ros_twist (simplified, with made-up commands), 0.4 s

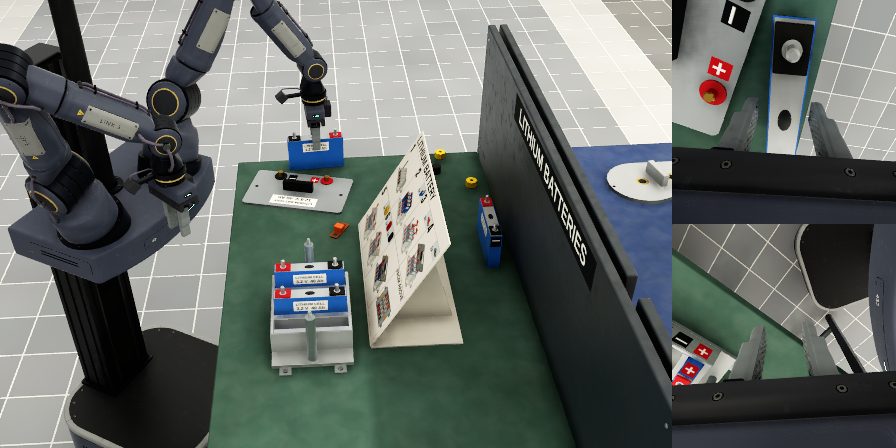R 303 -128 1041, 0 0 -100, -96 29 0, 33. L 308 464 933, 0 0 -100, -57 82 0, 47. Base. Camera 1271 -1191 2071, -39 70 -60, 89 46 -3

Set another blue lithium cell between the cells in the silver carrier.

right_twist: {linear: {x: 0.000, y: 0.000, z: 0.000}, angular: {x: 0.00, y: 0.00, z: 0.00}}
right_gripper: {position: 0.033}
left_twist: {linear: {x: -0.002, y: -0.001, z: 0.000}, angular: {x: 0.00, y: 0.00, z: 0.00}}
left_gripper: {position: 0.000}
cmd_vel: {linear: {x: 0.000, y: 0.000}, angular: {z: 0.000}}
